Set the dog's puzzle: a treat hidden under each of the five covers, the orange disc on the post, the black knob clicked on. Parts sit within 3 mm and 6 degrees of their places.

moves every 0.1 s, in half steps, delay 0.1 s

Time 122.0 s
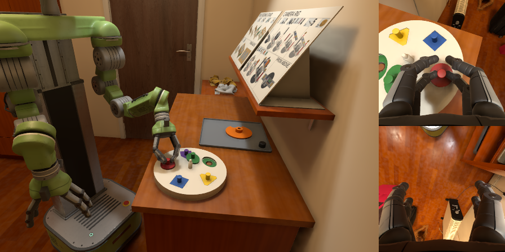C527 R412633358500600500597500525126t518426647i518574647m482574647r482426647e367596414 L486623413519573434404500472012t518514646i518486646m482485647r482514647e420607501

L499512502
L500508500
hold
Lm500505498
L499502502
hold
Lt500504500i500496500m500500498r500501499
L499500502t500510500i500490500m500493498r500508499
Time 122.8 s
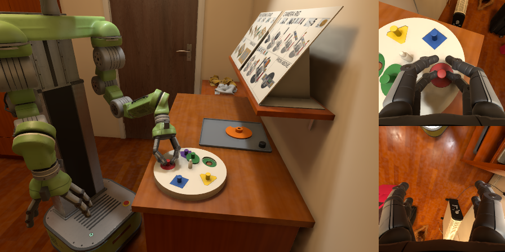C527 R412633358500600500597500525126t518426647i518574647m482574647r482426647e367596414 L486625413519573434404500472012t518514646i518486646m482486647r482514646e420608501

L499498502i500490500m500491499r500510499
Lm500491500r500511500
L499490502t500500501i500499500m500497501r500504500
L504474502t500499500r500500501
L517462507504502502500m500501501r500498501
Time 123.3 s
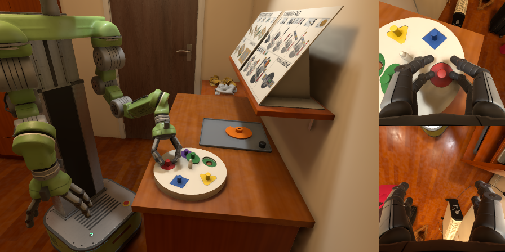C527 R412633358500600500597500525126t518426647i518574647m482574647r482426647e367596414 L486625413519573434404500472031t518524646i518476646m482477646r482525646e420608501

L543460517511506504500t500499500r500498501
L568462526519512503500
L581472531522514505500
L580482532522512505500
L564488526517510502500
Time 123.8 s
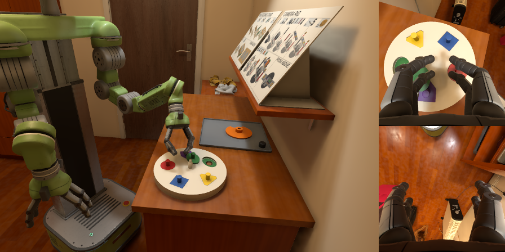C527 R412633358500600500597500525126t518426647i518574647m482574647r482426647e367596414 L499616418512581443402500480028t518522647i518478646m482478647r482522647e434597494

L544496519512506500500
L523504512507502499500
L510508508
hold
hold
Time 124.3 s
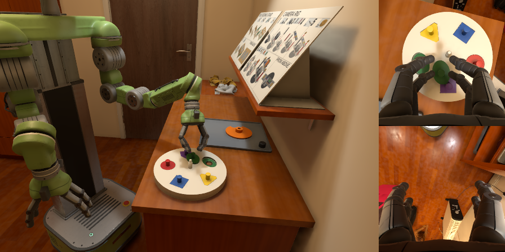C527 R412633358500600500597500525126t518426647i518574647m482574647r482426647e367596414 L510616423507587451401500485028t518522647i518478646m482478647r482522647e444591490

hold
L500514500e503512499
L502530501e503520499
Re501500498 L502532501e500520500
L501526503t500497500i500502500m500503500r500497500
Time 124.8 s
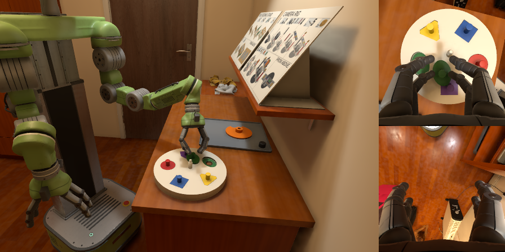C527 R412633358500600500597500525126t518426647i518574647m482574647r482426647e367596414 L511620423508587451401500485028t518522647i518478646m482478647r482522647e444593490

L499516502t500495500i500504500m500505500r500495500
Lt500495500i500504500m500505500r500495500
Lt500495500i500504500m500505500r500495500
L499500502i500504500m500504500r500496500
Lt500499500i500501500m500501500r500499500
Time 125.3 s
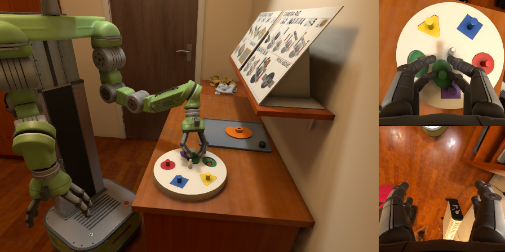C527 R412633358500600500597500525126t518426647i518574647m482574647r482426647e367596414 L511624423508587451401500485018t518516647i518482646m482483647r482517647e444596491

Lt500492497i500511496m500512496r500488496
Lt500484493i500522491m500522490r500477490
L500494500t500482491i500526487m500527486r500473486
L504480500t500507503i500494504m500499501r500501501
L514468499500498500500i500491504
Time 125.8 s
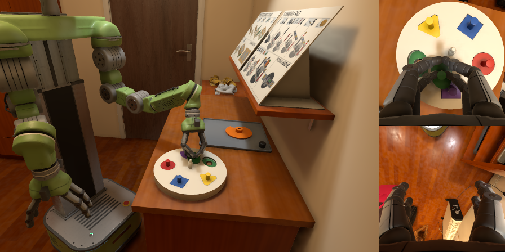C527 R413633358500600500597500525126t518426647i518574647m482574647r482426647e367596414 L511624423508587451401500485000t518506643i518495642m482487646r482513646e444595491

L541476492500492500500t500508503i500491504
L565490490500488500500t500503501
L563498489500488500500
L549504493500490500500m500501499r500499499
L529510497m500502499
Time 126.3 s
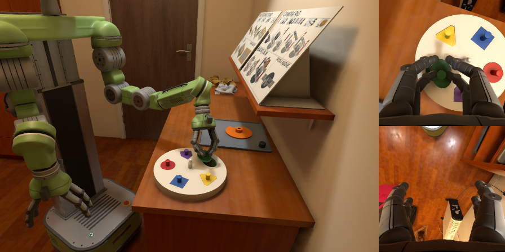C527 R413633358500600500597500525126t518426647i518574647m482574647r482426647e367596414 L523619420510587451402499478012t518514647i518486646m482485647r482515647e453589487

L511512501499498497500
L502508501r500498499
hold
hold
Lm500502499
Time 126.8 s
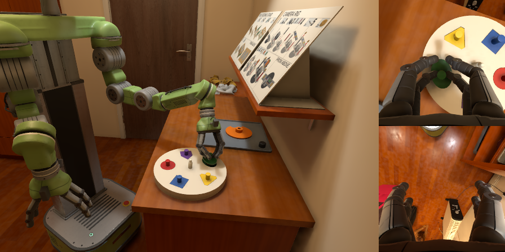C527 R412633358500600500597500525126t518426647i518574647m482574647r482426647e367596414 L527622420512587452403500476012t518514647i518486647m482485647r482515647e455589486

Lm500503499
Lr500498500
hold
Lr500497499
Lr500497499
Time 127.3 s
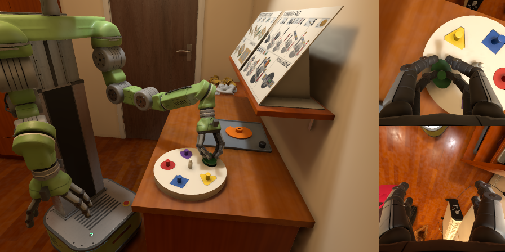C527 R412633358500600500597500525126t518426647i518574647m482574647r482426647e367596414 L527622420512587452403500476012t518514647i518486647m482486647r482515647e455589486

hold
Lr500497499
hold
L497502501500496500500m500503499
L498504499500492500500r500496499
L498506499
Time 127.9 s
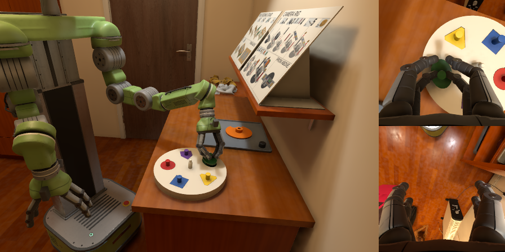C527 R413633358500600500597500525126t518426647i518574647m482574647r482426647e367596414 L527622420513587452403500474012t518514647i518486647m482485647r482515647e455590486

L499506502
L499508502
L499510502m500504499
L497512501
L497510501
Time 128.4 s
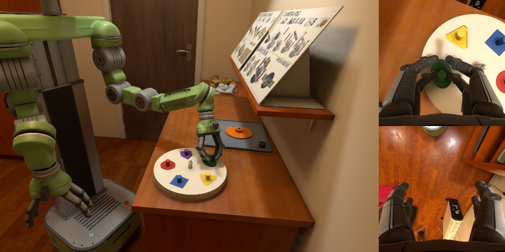C527 R413633358500600500597500525126t518426647i518574647m482574647r482426647e367596414 L528625420514587452404500472012t518514647i518486647m482485647r482514647e454591486

L499504502
hold
hold
Lt500503500i500497500m500501499r500499499
L499498502t500508500i500492500m500494500r500506499
Lt500510500i500490500m500490500r500509499
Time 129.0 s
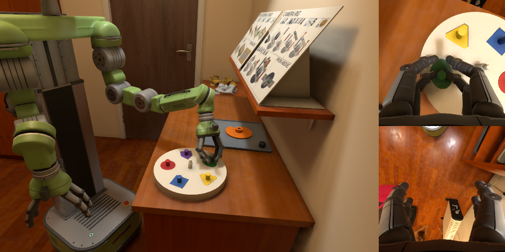C527 R412633358500600500597500525126t518426647i518574647m482574647r482426647e367596414 L527626420514587452404500472015t518516647i518485647m482485646r482515646e454592486

L499496502t500501500i500498500m500496500r500504499
L505482512498498499500t500503500i500496500m500493500r500506500
L513470526498494499500t500507500i500492500m500491500r500509501
L528474549498486499500t500511500i500489500m500489500r500511501
L542484573498480499500
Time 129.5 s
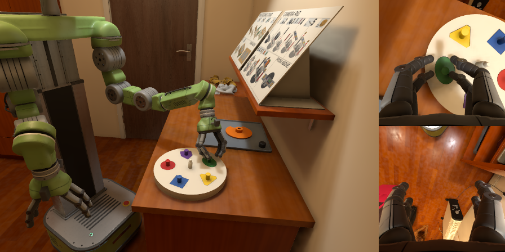C527 R412633358500600500597500525126t518426647i518574647m482574647r482426647e367596414 L530622423516586452405500469035t518526647i518474647m482474647r482526646e454590487

L551490587498474499500
L553494591496470498500
L552496588496468498500e510510533
Re501500498 L551498587496466498500e510512528
L551500590496464498500
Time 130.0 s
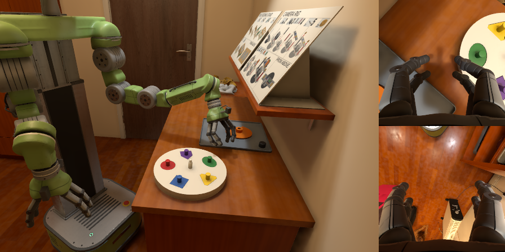C527 R413633358500600500597500525126t518426647i518574647m482574647r482426647e367596414 L545620447529585456417500445048t518532647i518468647m482468647r482531647e456591496

L550498589497464496500
L550498589499464497500
L551498587497464496500
L551498587498466495500
L551500587500468496500
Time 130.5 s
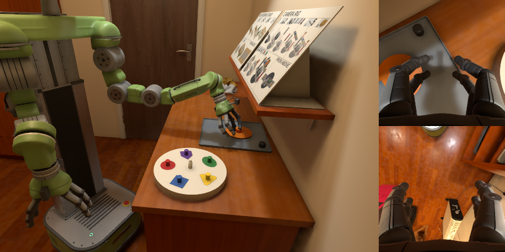C527 R413633358500600500597500525126t518426647i518574647m482574647r482426647e367596414 L560620471544583465440499420048t518532647i518468647m482468647r482532647e459592504

L551500587499470497500
L548500583498472495500
L539502571500478496500
L529502552501486498500
L517506532501492498500
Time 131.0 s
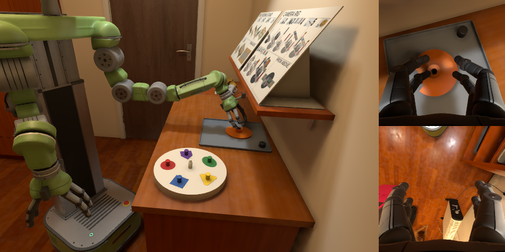C527 R413633358500600500597500525126t518426647i518574647m482574647r482426647e367596414 L573621494553581477461499408048t518532647i518468647m482468647r482532647e464590510

L508510515501496498500
hold
hold
hold
hold
hold
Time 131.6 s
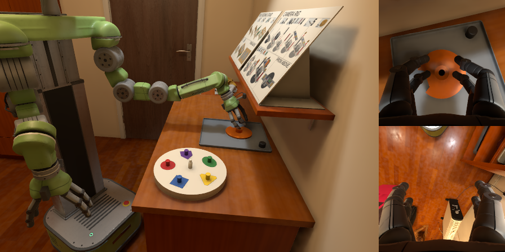C527 R413633358500600500597500525126t518426647i518574647m482574647r482426647e367596414 L575623497554581478463500407048t518532647i518468647m482468647r482532647e466590511

L501514498
L504528497
L502532496
L498526499t500497500i500503500m500503500r500497500
L497516501t500495500i500508500m500508500r500495500
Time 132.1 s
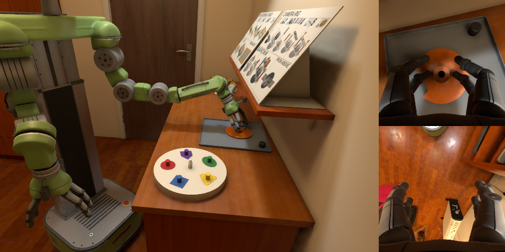C527 R413633358500600500597500525126t518426647i518574647m482574647r482426647e367596414 L576629496554581479463500407048t518532647i518468647m482468647r482531647e466591511

L497506501t500495500i500505500m500505500
Lt500495500i500505500m500505500r500495500
Lt500495500i500505500m500505500r500495500
Lt500496500r500495500
Lt500488496i500516495m500516495r500484495
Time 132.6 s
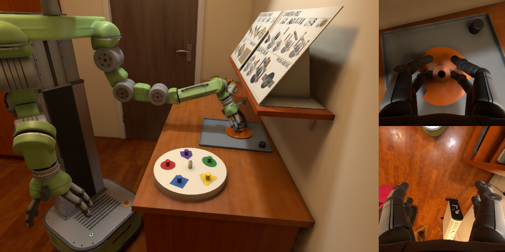C527 R413633358500600500597500525126t518426647i518574647m482574647r482426647e367596414 L576630496555581479463500407032t518524647i518476647m482475647r482525647e465592511

Lt500477490i500532485m500534485r500467485
Lt500501501i500498501m500502500r500498500
hold
Lt500513505
Lm500503500
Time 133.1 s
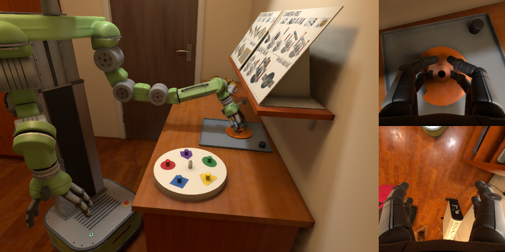C527 R413633358500600500597500525126t518426647i518574647m482574647r482426647e367596414 L576630496554581479463500407020t518519646i518483646m482476647r482524647e465592511

Lr500497500
Lm500504500
L498496499r500496500
L497480496
L492458489m500505499r500495499
L474444468498502499500
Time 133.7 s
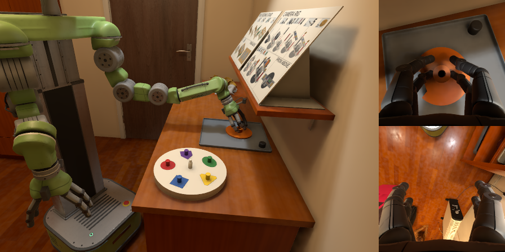C527 R413633358500600500597500525126t518426647i518574647m482574647r482426647e367596414 L575628496554581479463500407028t518522647i518478647m482476648r482524648e465592511

L455446446498508499500m500506498r500494498e477502480
L441458429500512500500e469510474
L438470421500512500500r500494498e465510472
L438480418500514500500m500507498e463510471
L436486417500516500500r500493498e466512475
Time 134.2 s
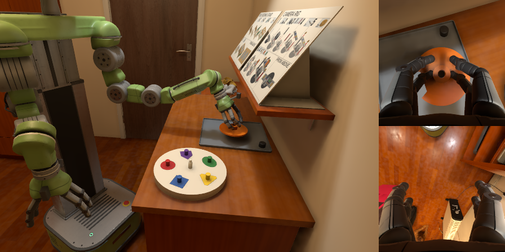C527 R412633358500600500597500525126t518426647i518574647m482574647r482426647e367596414 L562617479553581474456500410028t518522647i518478647m482476647r482524647e458593506

L436488417500516500500
L436490417499516502500m500507498
L434490416499518502500m500508497r500492497
L436490417500518500500
L435490419500518500500
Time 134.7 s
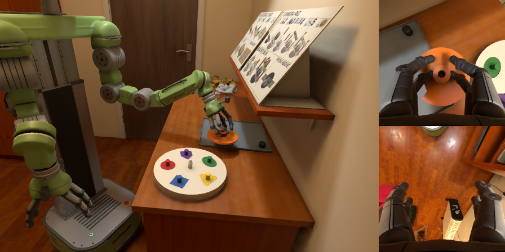C527 R413633358500600500597500525126t518426647i518574647m482574647r482426647e367596414 L545614456549581466443500418028t518522647i518478647m482477647r482524647e448595499

L435490419499518502500m500508497
L437488420499518502500r500491498
L437490420500518500500m500509498
L437490420500516500500m500509498
L437490420499514502500r500490497e487500474
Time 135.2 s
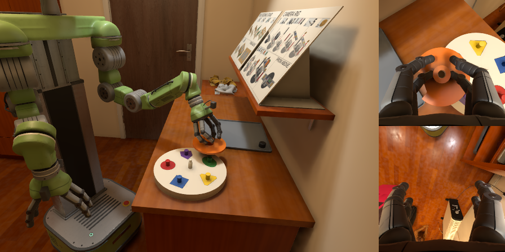C527 R413633358500600500597500525126t518426647i518574647m482574647r482426647e367596414 L527612433543581459430501428028t518522647i518478647m482477646r482524647e441596494

L437490420499514502500e488500473
L439492424500514500500m500510497e487498474
L450494436500510500500r500490497e489496478
L461498454499506502500r500489497e492498485
L476504473497504501500m500511497e495502493
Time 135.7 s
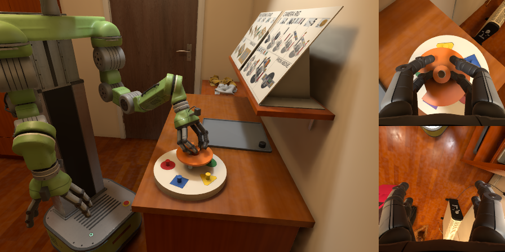C527 R412633357500600500597500525126t518426647i518574647m482574647r482426647e367596414 L512610413538581455423501436028t518522647i518478647m482477647r482523647e437595487

L489510487e497506496
L495506497e500504500
L497500501e500500500
Lm500512497r500488497e502498501
hold
hold
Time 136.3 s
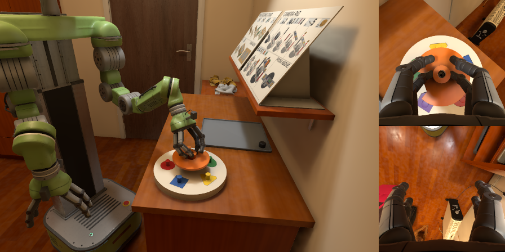C527 R412633358500600500597500525126t518426647i518574647m482574647r482426647e367596414 L509612410537581454422500437028t518522647i518478647m482477647r482523647e436596486

hold
Lr500487496
Lm500513497
hold
hold
Lr500486496
Lm500513496
hold
Lm500514496
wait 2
L498504504m500514495r500485495
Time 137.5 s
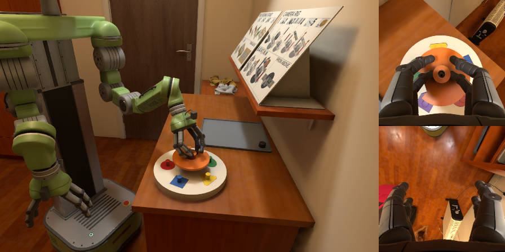C527 R412633358500600500597500525126t518426647i518574647m482574647r482426647e367596414 L509612410537581454422500437028t518522647i518478647m482477647r482523647e436596486

L497510505
L497512505m500515495
L497514505
L498518504
L499522502m500515495r500484495
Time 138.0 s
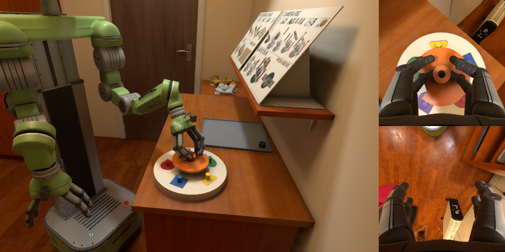C527 R412633358500600500597500525126t518426647i518574647m482574647r482426647e367596414 L509616410537581454422500437028t518522647i518478647m482477647r482523647e435597487

L499526502
L498528504
L498522504
L499516502
L499508502m500515494r500483494
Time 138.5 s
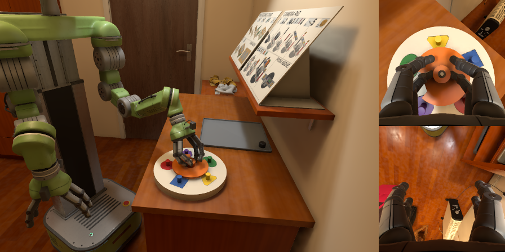C527 R412633358500600500597500525126t518426647i518574647m482574647r482426647e367596414 L509623410537581454422500437028t518522647i518478647m482477647r482523647e433600488

Lm500516494
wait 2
Lt500506500i500494500m500510495r500489495
Lt500511500i500489500m500503496r500496496
Lt500516500i500484500m500495498r500504498
Lt500513500i500486500m500491499r500507499
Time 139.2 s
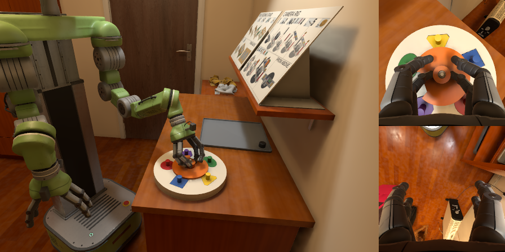C527 R412633357500600500597500525126t518426647i518574647m482574647r482426647e367596414 L509623410537581454422500437038t518527647i518474647m482477645r482524646e433601488

L498498504m500489500r500510500
Lt500503500m500488502r500512502
Lm500491502r500510502
hold
L501488503t500494500i500506500m500505501r500495501
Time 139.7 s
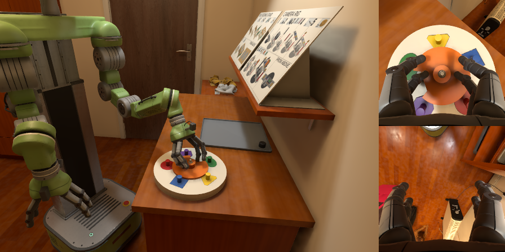C527 R412633358500600500597500525126t518426647i518574647m482574647r482426647e367596414 L509623411537581454422500437064t518540647i518460647m482463646r482536646e433601488

L503468506t500489500i500511500m500505500r500495500
L513454526t500493500m500505500r500495500
L529452552496498498500t500495500i500505500m500505500r500495500
L544462574496496495500t500497500i500503500m500505500r500495500
Re501498498 L551478587494494494500t500490498i500513497m500512498r500487498e511508531
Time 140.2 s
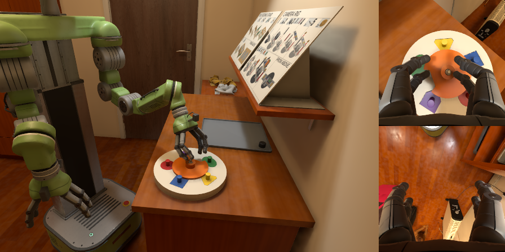C527 R412633357500600500597500525126t518426647i518574647m482574647r482426647e367596414 L513615416538580453423500437046t518531647i518470647m482467647r482533647e435598490

L555490587494492494500t500499500i500501500m500502500r500498500e511512531
L561496584492492493500t500501500e513510530
L570498577493492492500e521506525
L575500571493492492500e528504520
Re501498498 L580498562493490492500i500499500e534502516
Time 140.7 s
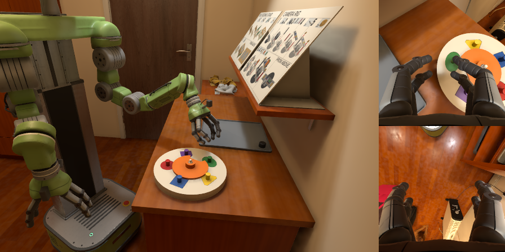C527 R412633358500600500597500525126t518426647i518574647m482574647r482426647e367596414 L529612439545574451427500432040t518528647i518472647m482472646r482528647e439600498

L587498554491490491500
L591498547491490491500
L593500542492490489500
L596498537492490489500
L597498530494490490500
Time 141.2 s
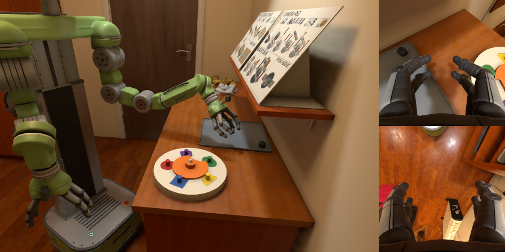C527 R413633358500600500597500525126t518426647i518574647m482574647r482426647e367596414 L554612453555567450433500426041t518529647i518471647m482471647r482528647e450599502

L597500528494492490500
L597502528494492490500
L596510525493492492500
L594522524493492492500
L575532521495494493500
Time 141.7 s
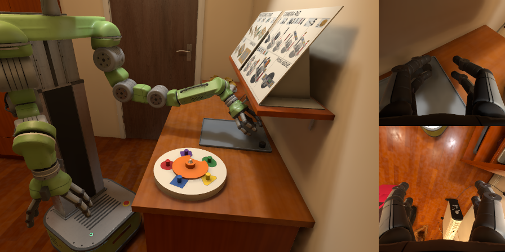C527 R413633358500600500597500525126t518426647i518574647m482574647r482426647e367596414 L582613461563559450438499422041t518529647i518471647m482471647r482528647e468591503

L550538513498496495500
L525538504
L507530499
L499518497
hold
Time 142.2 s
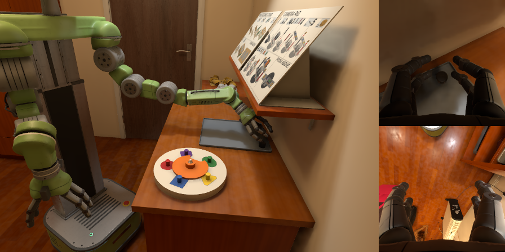C527 R413633358500600500597500525126t518426647i518574647m482574647r482426647e367596414 L595623464566556450440500420041t518529647i518471647m482471647r482528647e477587504

hold
hold
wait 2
L496496498
hold
L496498498
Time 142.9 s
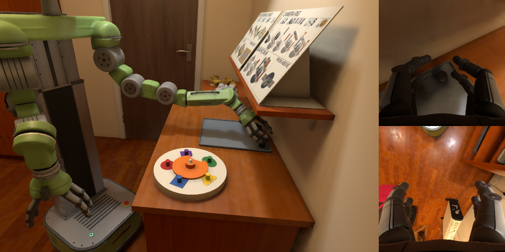C527 R413633358500600500597500525126t518426647i518574647m482574647r482426647e367596414 L595623464566556451440500420041t518529647i518471647m482471647r482528647e477588504

hold
hold
L497512501
L498526499
L498530499
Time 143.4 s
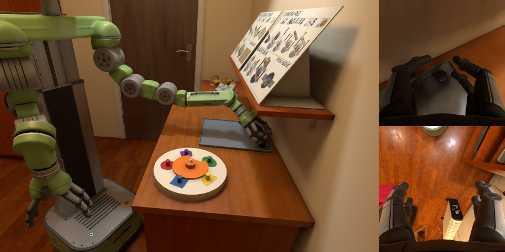C527 R413633358500600500597500525126t518426647i518574647m482574647r482426647e367596414 L595626464566556451440500420041t518529647i518471647m482471647r482528647e476588504

L497524501t500497500i500503500m500503500r500497500
L497514501t500492500i500509500m500508500r500495500
Lt500495500i500506500m500510500r500495500
Lt500495500i500506500m500505500r500495500
Lt500496500i500505500m500505500r500495500
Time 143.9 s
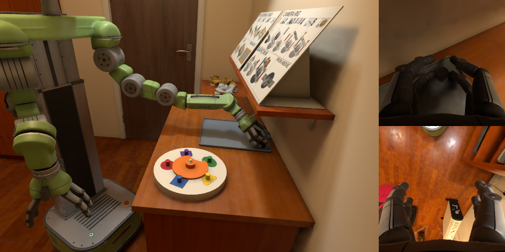C527 R413633358500600500597500525126t518426647i518574647m482574647r482426647e367596414 L595630464566556451440500420029t518523647i518477647m482478647r482524647e477589504

Lt500495499i500508498m500507498r500492498
Lt500482493i500527488m500528488r500472488
Lt500472484i500540474m500543473r500456474
Lt500476486i500533478m500542474
L497498501t500511505i500484508m500501501r500496501
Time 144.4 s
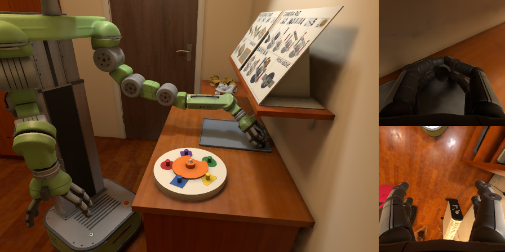C527 R413633358500600500597500525126t518426647i518574647m482574647r482426647e367596414 L595630464566556451440500420000t518508641i518498639m482481646r482522646e477590504

Lt500512505i500482508
Lr500495500
L496496500m500504500r500494499
L489482494i500497501m500505499r500493499
L479464489r500493498
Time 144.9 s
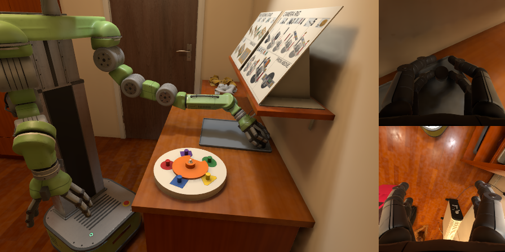C527 R413633358500600500597500525126t518426647i518574647m482574647r482426647e367596414 L595630464566556451440500420022t518519646i518481646m482478648r482522648e477590504

L454458472500502500500m500507498r500492498
L428464456500504500500t500499501i500501500m500508498
L414472449500506500500m500508497r500492497
L409478446500508500500t500499500m500509497r500491497
L409482446500510500500m500510497
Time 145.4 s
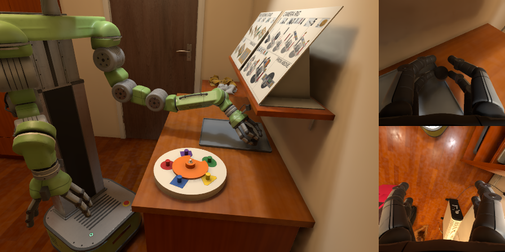C527 R412633358500600500597500525126t518426647i518574647m482574647r482426647e367596414 L578621454565556449438500421021t518519647i518481647m482478648r482521648e464596501

L410484444500510500500e442532489
L410484444500510500500m500511497r500490497
L410486444500510500500m500512496r500490496
L409486446498512499500r500489496
L409486446499512502500m500513496
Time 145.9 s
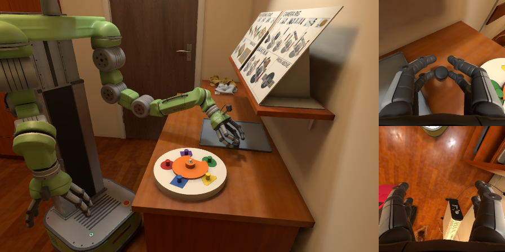C527 R413633358500600500597500525126t518426647i518574647m482574647r482426647e367596414 L554617439561556444432501427021t518518646i518481647m482478647r482521647e447604499

L410484444499510502500m500513496r500488496
L410484444500510500500m500514495
L409486446500510500500r500487496
L409486446499510502500m500515495
L409488446499508502500r500486495
